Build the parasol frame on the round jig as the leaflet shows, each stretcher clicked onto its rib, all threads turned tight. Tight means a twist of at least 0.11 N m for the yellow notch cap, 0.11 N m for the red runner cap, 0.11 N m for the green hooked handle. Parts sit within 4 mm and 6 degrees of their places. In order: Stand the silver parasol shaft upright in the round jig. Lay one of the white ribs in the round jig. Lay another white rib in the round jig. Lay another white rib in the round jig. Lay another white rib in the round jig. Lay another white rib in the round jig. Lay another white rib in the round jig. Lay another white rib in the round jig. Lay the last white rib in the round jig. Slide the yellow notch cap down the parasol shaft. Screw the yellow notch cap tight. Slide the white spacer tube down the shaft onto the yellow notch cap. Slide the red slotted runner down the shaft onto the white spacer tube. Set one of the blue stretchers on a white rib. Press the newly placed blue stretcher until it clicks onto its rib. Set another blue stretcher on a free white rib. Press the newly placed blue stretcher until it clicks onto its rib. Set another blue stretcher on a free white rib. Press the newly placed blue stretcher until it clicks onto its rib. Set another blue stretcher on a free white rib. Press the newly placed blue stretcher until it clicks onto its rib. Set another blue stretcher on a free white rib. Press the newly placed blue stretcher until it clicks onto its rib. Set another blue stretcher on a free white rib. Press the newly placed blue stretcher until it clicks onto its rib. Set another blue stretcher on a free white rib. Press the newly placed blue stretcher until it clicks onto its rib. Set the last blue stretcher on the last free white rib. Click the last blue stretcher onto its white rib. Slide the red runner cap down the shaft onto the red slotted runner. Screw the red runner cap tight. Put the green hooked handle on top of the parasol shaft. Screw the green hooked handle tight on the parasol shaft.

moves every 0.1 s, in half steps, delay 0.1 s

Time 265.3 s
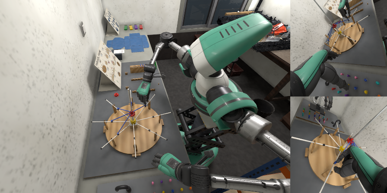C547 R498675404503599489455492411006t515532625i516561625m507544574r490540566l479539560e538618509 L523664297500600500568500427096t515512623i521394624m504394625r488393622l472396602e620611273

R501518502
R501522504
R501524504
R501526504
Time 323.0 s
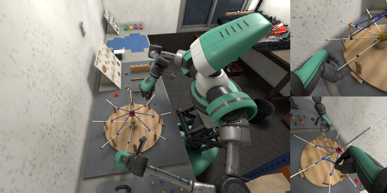C547 R502650390499600500421499439000t515540625i516554626m506544568r490541562l478540556e516629486 L470691319508596528597500474013t515475625i516437626m506457574r490460566l478461560e572647272

L483520506t501487496i502515495m500500498r500499498l501500498
Lt500497500i500501500m500500501r500499500l501500500
L502498499501498502500t500494499i500504499m500500499r500500499l500500499
Lt501489497i502509497m500500497r500500498l500500498
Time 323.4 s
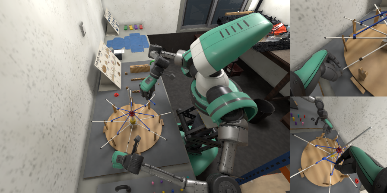C547 R502650390499600500421499439000t515540625i516554626m506544568r490541562l478540556e516629486 L467695320507595530598499479001t516466623i516444624m506457574r490459565l479461559e567650275

R500500500 L500500500500500500500t499502501i499497501m500500501r500500501l500500501
L501502502t499507502i498489502m500500502r500500502l500500501
L501506502
L503512503i499494501
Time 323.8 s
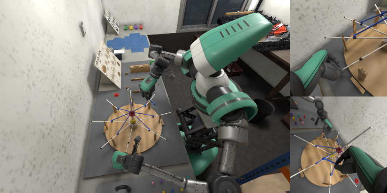C547 R502650390499600500421499439000t515540625i516554626m506544568r490541562l478540556e516629486 L467696321507595530598499479004t515467624i516440625m506457574r490460566l478461559e568650275

L502516506
L502516506
L501514504
L501512504
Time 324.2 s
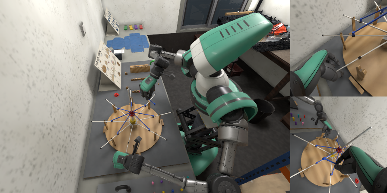C547 R502650390499600500421499439000t515540625i516554626m506544568r490541562l478540556e516629486 L467699321507595530598499479008t515469624i515437625m506456574r490460566l478461559e568652276

L501510504
L501506502
hold
hold
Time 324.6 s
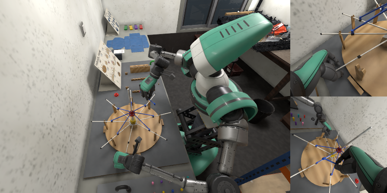C547 R502650390499600500421499439000t515540625i516554626m506544568r490541562l478540556e516629486 L467701322507595530598499479008t515470624i515437625m506456574r490460566l478461559e568652276

Lt500497500i500503500
Lt500494500i501505500
Li501505500
Lt500495500i501506500
Lt500495500i500505500
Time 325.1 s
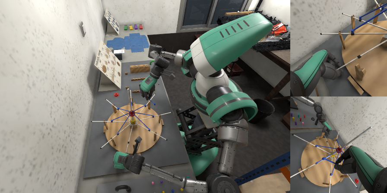C547 R502650390499600500421499439000t515540625i516554626m506544568r490541562l478540556e516629486 L467701322507595530598499479000t515464624i516442626m506456574r490460566l478461559e568652276

Lt500495500i500505500
Lt500495500i501505500
L502494499498498501500t500498499i501504499
L504488499494498502500t500494497i501507497m500500497r500500498l501500498
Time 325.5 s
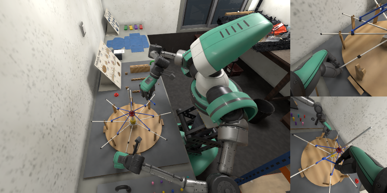C547 R502650390499600500421499439000t515540625i516554626m506544568r490541562l478540556e516629486 L467701322507595530598499479000t515461625i516445626m506456574r490460566l478461559e568652276

L504482499491498504500r500500497
L506476498488496502500t501492498i501507498m500500497r500500497l501500497
L508470499484494502500m500500497r500500497
L511466500482494503500i501508498m500500497r500500497l500500498
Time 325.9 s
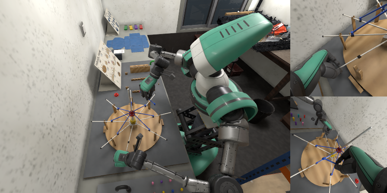C547 R502650390499600500421499439000t515540625i516554626m506544568r490541562l478540556e516629486 L468697321505597523598500482000t515460624i516446626m506456571r490460563l479461557e569650275

L513462499480494503500
L515460501480492503500m500500497r500499498l500499498
L516460502477492502500
L517460504477490502500
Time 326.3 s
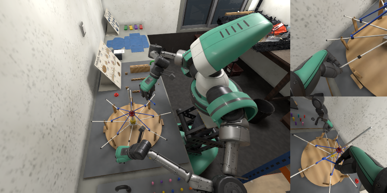C547 R502650390499600500421499439000t515540625i516554626m506544568r490541562l478540556e516629486 L471689321501600508599500487000t515461625i516446626m506456567r490459560l479460555e570647273

L517460506479490502500
L519462505479490502500
L520464507480490499500
L519466510480490499500r500499499
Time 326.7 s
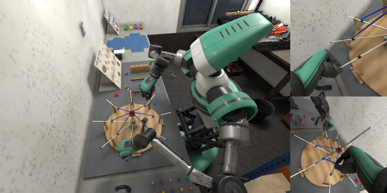C547 R502650390499600500421499439000t515540625i516554626m506544568r490541562l478540556e516629486 L475681321500600492600500495000t515461625i516446626m506456567r490459560l479460554e568645273

L520468512483488500500
L520472512485488499500
L523482508489488498500
L524490508493486498500
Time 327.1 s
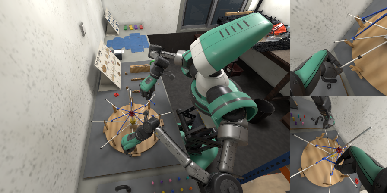C547 R502650390499600500421499439000t515540625i516554626m506544568r490541562l478540556e516629486 L479675323501598480600500503000t515461625i516446626m506456567r490458559l479460554e564644275

L521496505497488499500
L516496502500490500500
L509498501500494500500
L504500500
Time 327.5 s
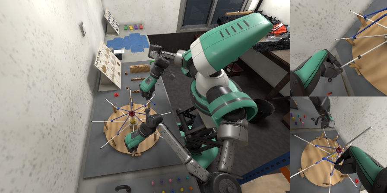C547 R502650390499600500421499439000t515540625i516554626m506544568r490541562l478540556e516629486 L483674323503598479599500512000t515461625i516446626m506456567r490458559l479460554e563644275

hold
hold
L500502500502500499500
L501506497504500500500
L503510497505500502500
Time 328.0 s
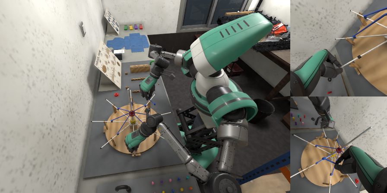C547 R502650390499600500421499439000t515540625i516554626m506544568r490541562l478540556e516629486 L483674323503598479599499512000t515461625i516446626m506456567r490458559l479460554e564644275

L503512497507500502500
L500510496507500502500
L500510496507500502500
L501510497505500502500
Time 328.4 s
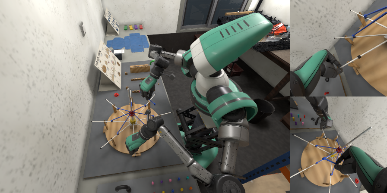C547 R502650390499600500421499439000t515540625i516554626m506544568r490541562l478540556e516629486 L484676323502599484599500512000t515461625i516446626m506456567r490458559l479460554e567644274

L501508497505500502500e510492494
L501506497504500500500
L501504497t501494498i501506498
Lt500498499i500502499
